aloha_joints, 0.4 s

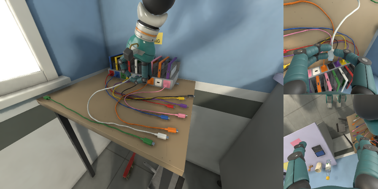R joints 117 52 -54 97 120 -115 -8, 361 -92 447, 0 0 -100, 0 100 0, 126, tips 0 -75 146, 12 74 147, -12 74 147. L joints 124 -24 138 116 -102 -51 -131, 389 343 107, -6 39 -92, -30 87 38, 8, tips 0 15 129, 12 -7 130, -12 -13 130. Torso joints 477. Base. Head 46 31. Camera 171 64 254, 60 62 -52, 72 -70 0
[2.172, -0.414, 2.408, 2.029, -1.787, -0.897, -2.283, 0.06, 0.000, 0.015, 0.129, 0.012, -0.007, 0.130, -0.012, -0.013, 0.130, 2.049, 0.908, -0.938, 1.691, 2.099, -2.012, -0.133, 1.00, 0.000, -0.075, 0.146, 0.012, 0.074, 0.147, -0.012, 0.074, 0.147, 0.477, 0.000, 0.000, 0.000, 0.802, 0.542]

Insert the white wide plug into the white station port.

[1.993, -0.163, 2.357, 1.671, -1.600, -1.072, -2.320, 0.00, 0.000, 0.003, 0.122, 0.012, 0.003, 0.124, -0.012, -0.004, 0.125, 2.050, 0.908, -0.937, 1.693, 2.100, -2.012, -0.131, 1.00, 0.000, -0.075, 0.146, 0.012, 0.074, 0.147, -0.012, 0.074, 0.147, 0.477, 0.000, 0.000, 0.000, 0.799, 0.541]
